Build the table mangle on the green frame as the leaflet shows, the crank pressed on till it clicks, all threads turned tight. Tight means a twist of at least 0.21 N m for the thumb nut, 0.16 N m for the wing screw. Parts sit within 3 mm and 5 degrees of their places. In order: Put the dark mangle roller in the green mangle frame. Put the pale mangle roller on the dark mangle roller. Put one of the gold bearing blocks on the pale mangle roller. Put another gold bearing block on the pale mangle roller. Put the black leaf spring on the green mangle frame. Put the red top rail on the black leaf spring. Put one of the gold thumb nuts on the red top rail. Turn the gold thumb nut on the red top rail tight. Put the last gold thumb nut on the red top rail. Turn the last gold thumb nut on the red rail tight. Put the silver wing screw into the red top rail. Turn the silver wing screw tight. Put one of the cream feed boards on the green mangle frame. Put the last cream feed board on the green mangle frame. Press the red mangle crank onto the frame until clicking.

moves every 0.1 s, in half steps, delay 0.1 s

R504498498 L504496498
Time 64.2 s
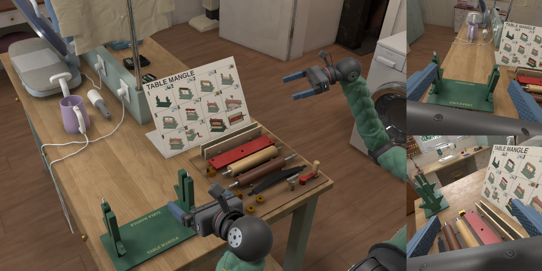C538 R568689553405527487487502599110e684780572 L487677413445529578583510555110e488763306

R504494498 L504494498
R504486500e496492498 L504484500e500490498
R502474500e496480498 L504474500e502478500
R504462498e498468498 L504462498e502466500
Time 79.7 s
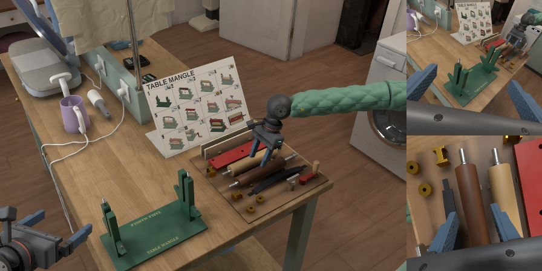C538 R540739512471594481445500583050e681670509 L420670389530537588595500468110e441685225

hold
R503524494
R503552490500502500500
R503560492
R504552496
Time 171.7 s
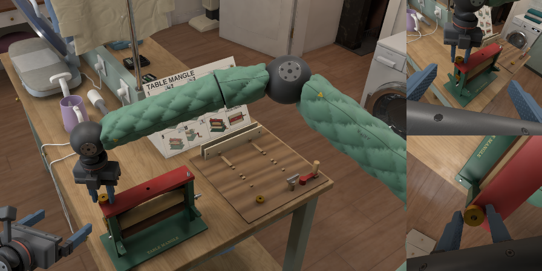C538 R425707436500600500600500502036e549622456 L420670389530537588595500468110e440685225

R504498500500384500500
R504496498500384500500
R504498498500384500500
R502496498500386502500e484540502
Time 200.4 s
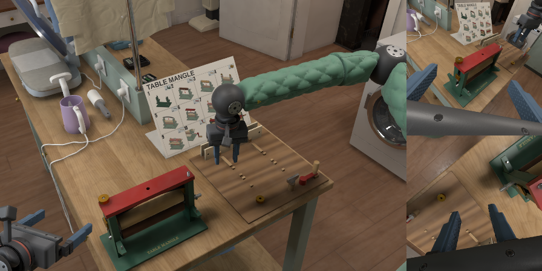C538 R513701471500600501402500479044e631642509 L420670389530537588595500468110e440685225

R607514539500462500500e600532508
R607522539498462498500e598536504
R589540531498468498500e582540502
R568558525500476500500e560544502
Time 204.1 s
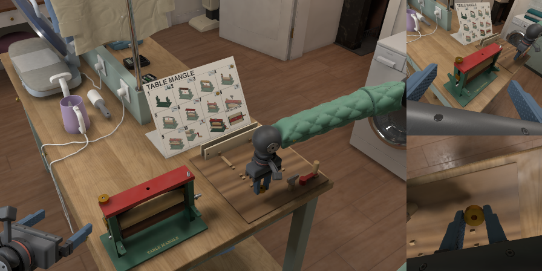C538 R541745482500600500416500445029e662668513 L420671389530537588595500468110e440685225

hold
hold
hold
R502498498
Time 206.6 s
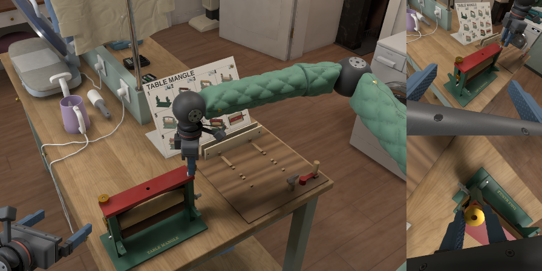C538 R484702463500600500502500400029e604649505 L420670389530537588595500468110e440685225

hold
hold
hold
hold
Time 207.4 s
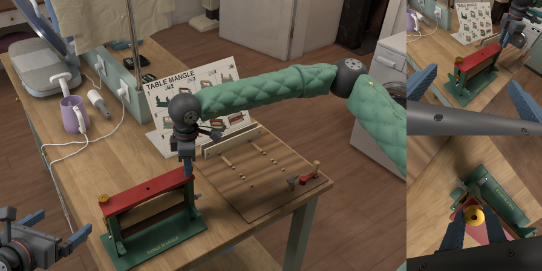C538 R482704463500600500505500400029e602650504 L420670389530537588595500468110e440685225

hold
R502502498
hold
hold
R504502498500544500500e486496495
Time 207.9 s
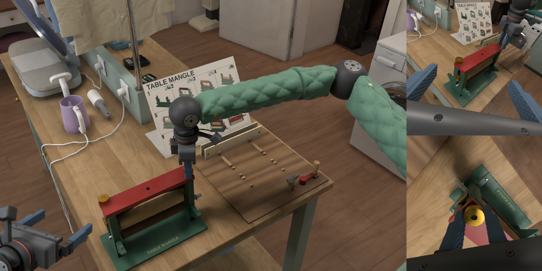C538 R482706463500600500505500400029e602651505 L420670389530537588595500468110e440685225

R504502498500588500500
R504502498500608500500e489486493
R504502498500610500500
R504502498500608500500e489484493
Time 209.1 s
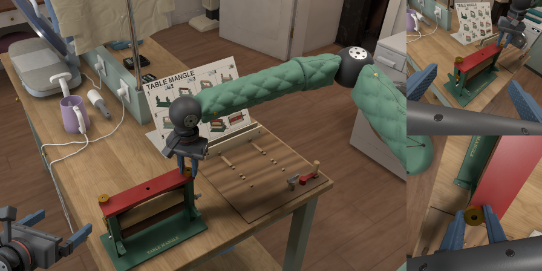C538 R482706463500600500410500543029e603639502 L420670389530537588595500468110e440685225

R502502498500610500500e485478487
R502502498500610500500
R502502498500610500500e485472485
R504502498500612500500
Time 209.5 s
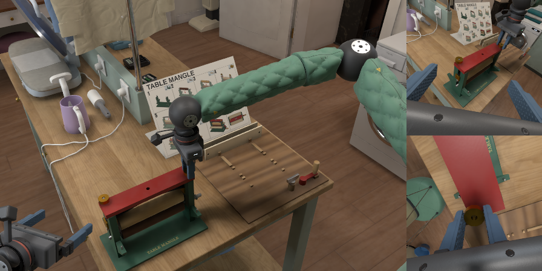C538 R482706463500600500466500594029e603632499 L420670389530537588595500468110e440685225

R504502498500610500500
R504502498500612500500e484472482
R502502498500612500500
R502502498500610500500
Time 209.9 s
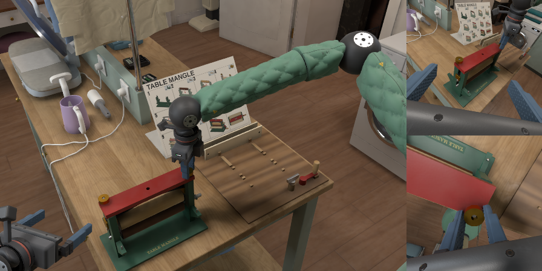C538 R482706463500600500545500589029e603625496 L420670389530537588595500468110e440685225

R502502498500612500500e480468478
R504502498500608500500
R504502498500610500500
R504502498500612500500e477466472
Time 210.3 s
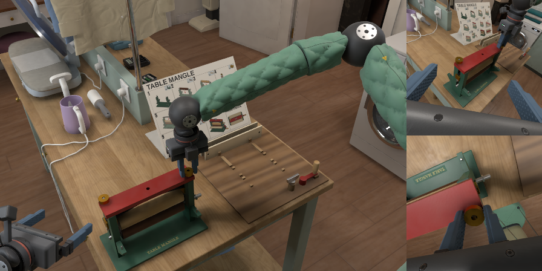C538 R482706463500600500595500532029e602616492 L420670389530537588595500468110e440685225

R502502498500612500500
R502502498500610500500
R502502498500612500500e471460463
R504502498500612500500
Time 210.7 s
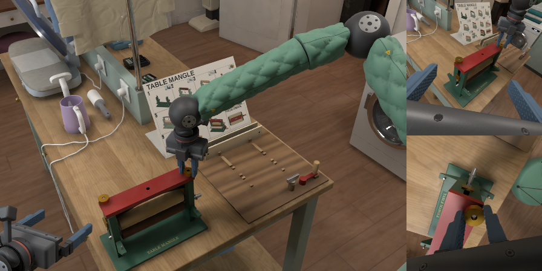C538 R482706463500600500589500455029e600608486 L420670389530537588595500468110e440685225

R504502498500602500500
R504502498500568500500
hold
hold
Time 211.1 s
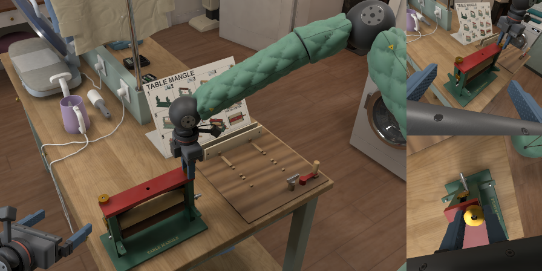C538 R482706463500600500542500409029e598598479 L420670389530537588595500468110e440685225

hold
R504502498500500500510
R502502498500500500507
hold
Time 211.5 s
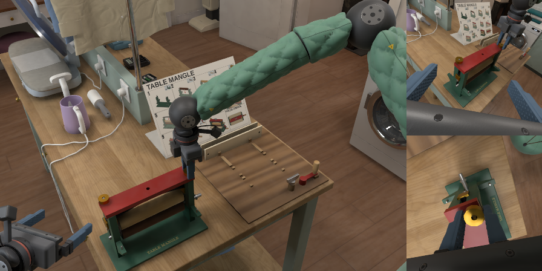C538 R482706463500600500540500408035e598598479 L420670389530537588595500468110e440685225

hold
R506496501500492500500
R506496501500454500500
R504498498500412500500
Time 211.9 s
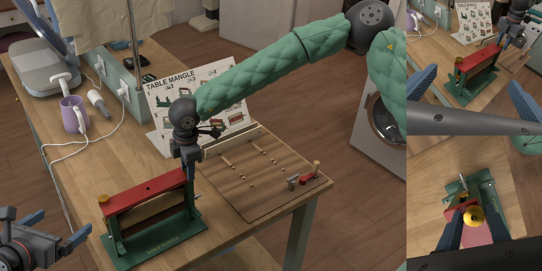C538 R482707463500600500542500409036e598599479 L420670389530537588595500468110e440685225

R502498500500392500500
R502498500500386500500
R504496500500386500500e495556532
R504496496500384500500
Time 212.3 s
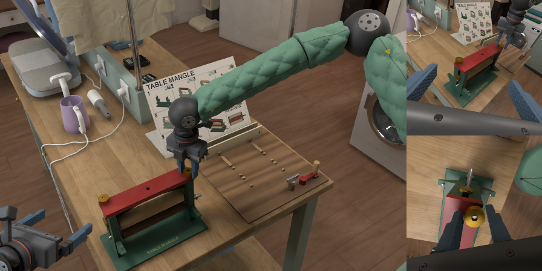C538 R482707463500600500591500458036e600608487 L420670390530537588595500468110e440685225

R502496496500384502500
R502498498500384502500e491556527
R504498500500388500500
R504498500500388500500
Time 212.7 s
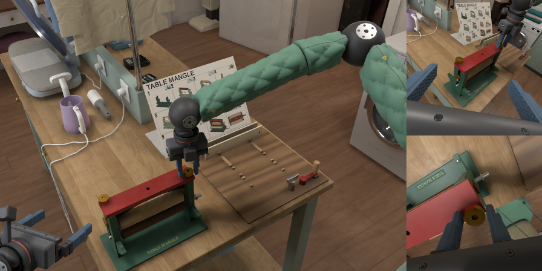C538 R482707462500600500592500539036e602618493 L420670389530537588595500468110e440685225

R504500500500386500500e490548517
R502496498500388500500
R502494498500386500500
R504496498500384500500
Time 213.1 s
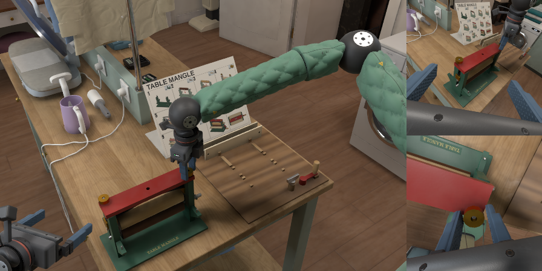C538 R482706463500600500535500594036e602626497 L420670389530537588595500468110e440685225

R504498500500384502500e489544513
R504498500500386502500
R504496498500386500500
R504498498500384500500e483538506
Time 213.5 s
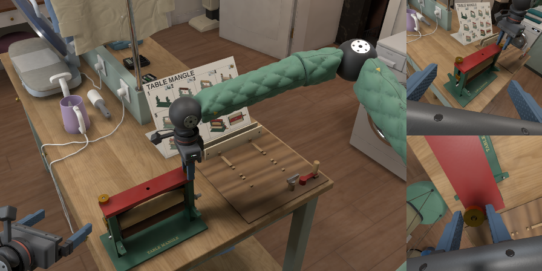C538 R482706463500600500455500589036e603634500 L420670389530537588595500468110e440685225

R502498498500386500500
R502498498500384500500
R502498498500384500500e485534505
R504496500500386500500
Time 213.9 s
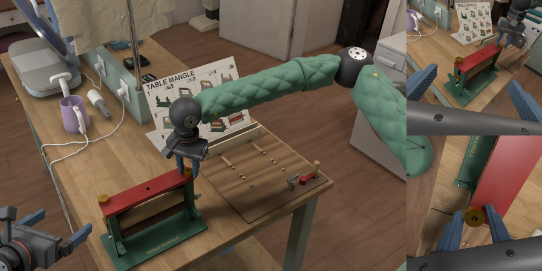C538 R482706462500600500404500526036e603641502 L420670389530537588595500468110e440685225

R504496500500386500500
R504498500500386500500e486530503
R504498500500388500500
R502496498500394500500
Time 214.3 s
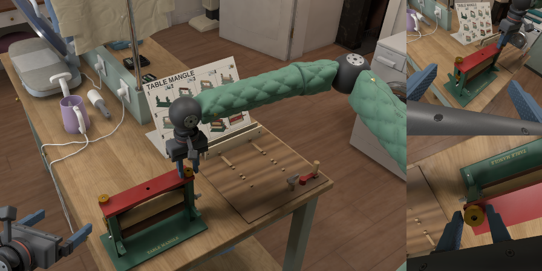C538 R482706463500600500416500446036e603646503 L420670389530537588595500468110e440685225

R502496498500432500500
hold
hold
R504496500500500500464
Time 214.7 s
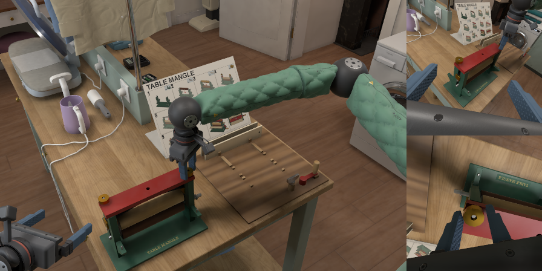C538 R482706463500600500452500412036e602649504 L420670389530537588595500468110e440686225

hold
hold
hold
R504498498500508502500
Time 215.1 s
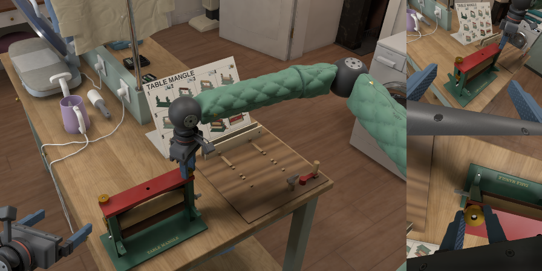C538 R482706463500600500452500412029e602649504 L420670389530537588595500468110e440686225

R504498498500546502500e488492495
R504498498500588500500
R504498498500610500500
R504498498500614500500e487482491
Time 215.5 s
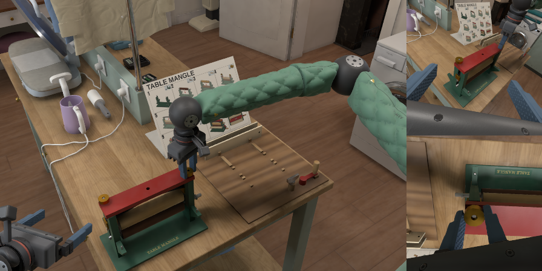C538 R482706463500600500427500432029e603647504 L420670389530537588595500468110e440685225

R504498498500616500500
R504498498500614500500
R504498498500616500500e487480491
R502498498500616500500
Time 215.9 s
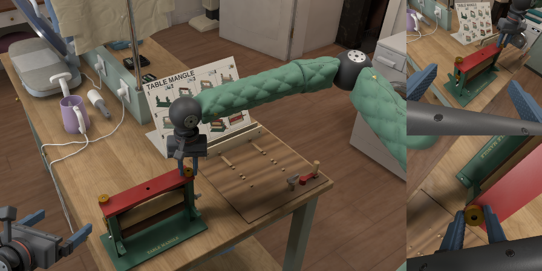C538 R482706463500600500400500506029e603642503 L420670389530537588595500468110e440686225

R502498498500616500500e485476488
R502498498500616500500
R502498498500616500500e485474487
R504498498500616500500
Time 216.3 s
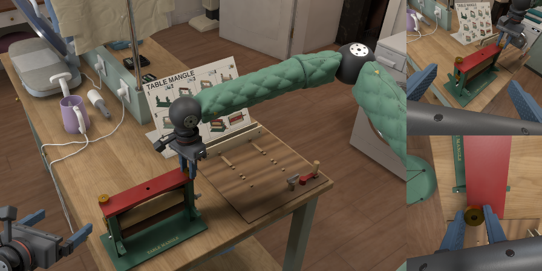C538 R482706463500600500437500578029e603636501 L420670389530537588595500468110e440685225

R502498498500614500500
R502498498500614500500e485474485
R502498498500612500500
R502498498500614500500e484468480
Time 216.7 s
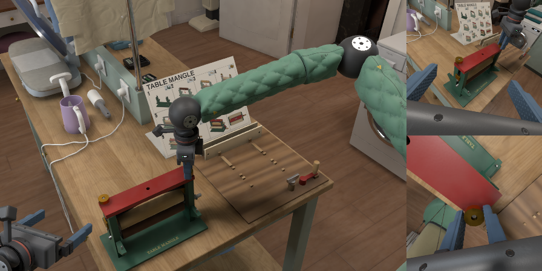C538 R482706463500600500515500599029e603629498 L420670389530537588595500468110e440685225

R502498498500616500500
R502498498500616500500
R502498498500614500500e482466476
R502498498500616500500
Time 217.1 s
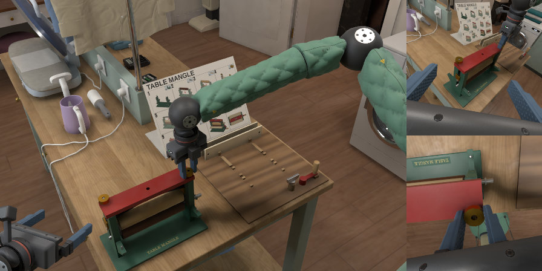C538 R482706463500600500582500557029e602621494 L420670389530537588595500468110e440685225

R502498498500614500500
R504498498500614500500
R504498498500616500500e475458465
R504498498500616500500
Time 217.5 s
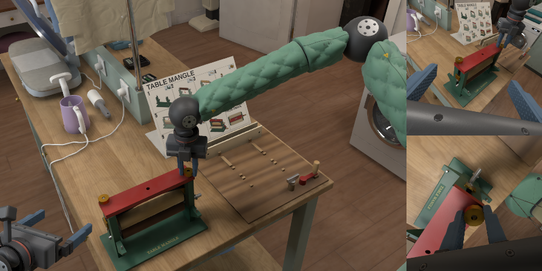C538 R482706463500600500597500477029e601612489 L420670389530537588595500468110e440685225

R502498498500614500500
R504498498500606500500
R504498498500568500500
R504498498500528498500
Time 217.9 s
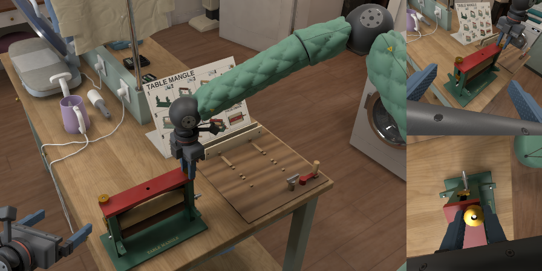C538 R482706463499600500551500414028e599601481 L420670389530537588595500468110e440685225

hold
hold
R504498498500498500510
R504498498500498500507
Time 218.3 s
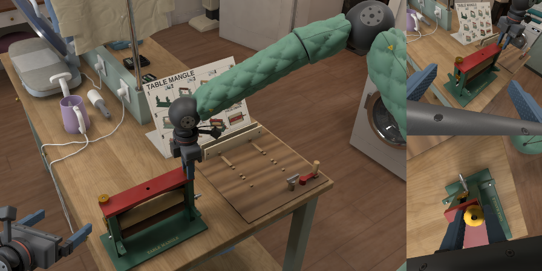C538 R482706463500600500539500408028e598599479 L420670389530537588595500468110e440685225

hold
hold
R502496500500492500500
R502496500500454502500
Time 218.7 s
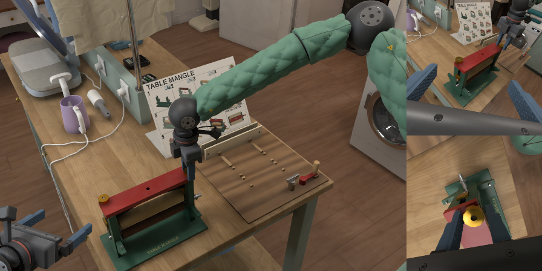C538 R482707463500600500540500408035e598599479 L420670389530537588595500468110e440685225

R504496500500412502500
R506498501500388500500
R504498500500388500500e493558535
R502498500500386500500
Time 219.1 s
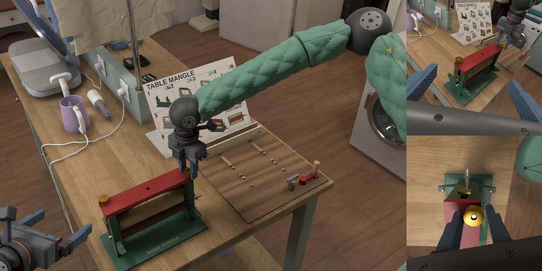C538 R482706463500600500580500441035e600607485 L420670389530537588595500468110e440685225

R502498498500386500500
R504498498500386500500
R504498498500384500500e492552523
R504498500500386502500
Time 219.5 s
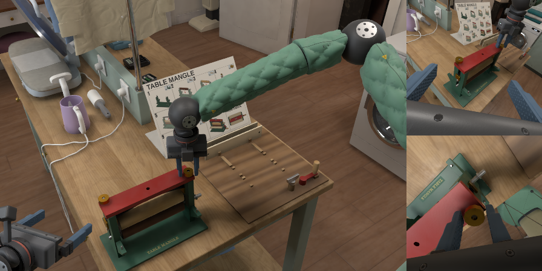C538 R482706463500600500598500519035e602617492 L420670389530537588595500468110e440685225

R502496498500386502500
R502498498500386500500e488546517
R504498500500384500500
R504498500500384500500
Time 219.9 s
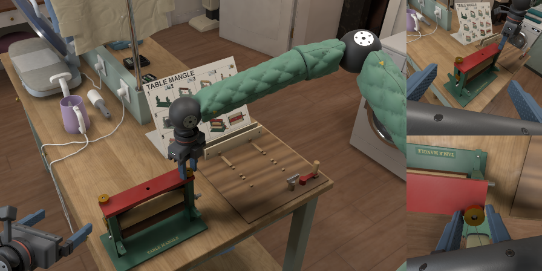C538 R482706463500600500553500585035e602625497 L420670389530537588595500468110e440685225

R504498500500386500500e489546513
R502496498500384500500
R502496498500386502500e487538509
R504498498500384502500
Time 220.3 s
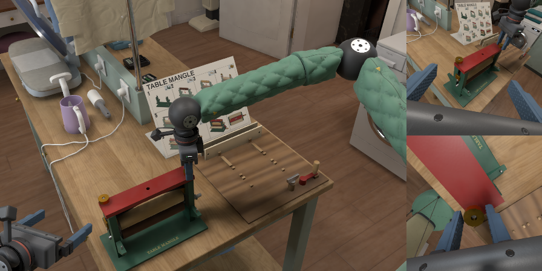C538 R482706463500600500474500596035e603633500 L420670389530537588595500468110e440685225

R504498500500386500500
R504498498500386500500e483534504
R502498498500386500500
R502496498500386500500
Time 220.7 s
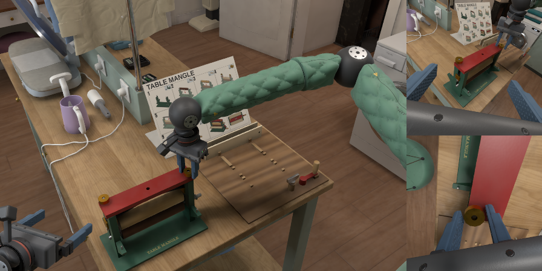C538 R482707463500600500411500546035e603640502 L420670389530537588595500468110e440685225

R504498500500384500500e485534505
R504498500500386500500
R504496500500388500500
R504498498500386500500e488530503
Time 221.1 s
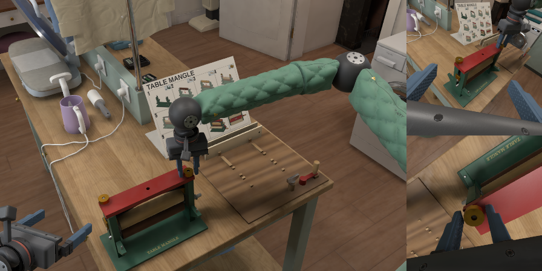C538 R482706463500600500406500465035e603645503 L420670389530537588595500468110e440685225

R502498500500394500500
R502496498500432500500
R504498498500474500500
hold
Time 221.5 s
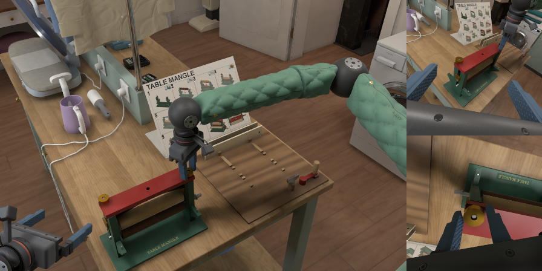C538 R482707463500600500451500413035e602649504 L420670389530537588595500468110e440685225

R504496500500500500465
hold
hold
R502498498
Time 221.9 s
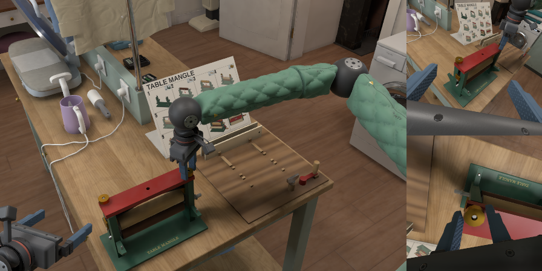C538 R482706463500600500452500412035e602649504 L420670389530537588595500468110e440685225

hold
hold
R502498498500508502500
R502498498500546502500
R504498498500588500500e489486493
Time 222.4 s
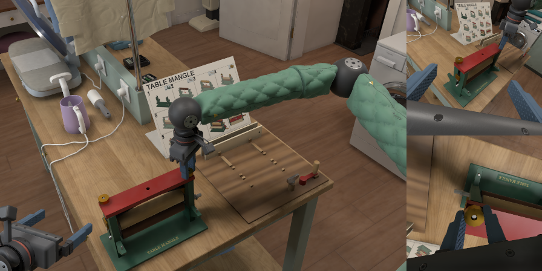C538 R482706463500600500451500413027e602649504 L420670389530537588595500468110e440685225

R504498498500608500500
R504498498500614500500
R504498498500614500500e487480491
R504498498500614500500
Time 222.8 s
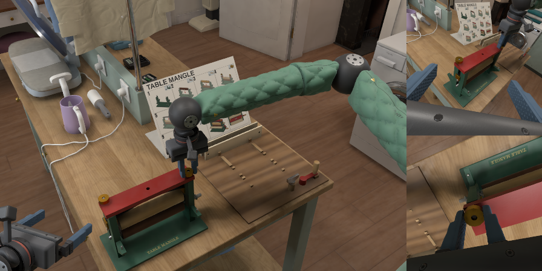C538 R482706463500600500406500466027e603645503 L420670389530537588595500468110e440685225

R502498498500616500500
R502498498500616500500e487482491
R502498498500616500500
R504498498500616500500e487472487
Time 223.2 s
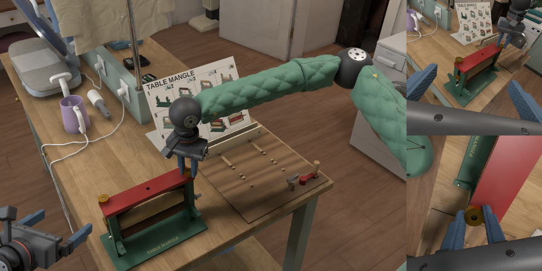C538 R482706463500600500411500546027e603640502 L420670389530537588595500468110e440685225

R504498498500614500500
R504498498500616500500
R502498498500614500500
R502498498500614500500e483472484
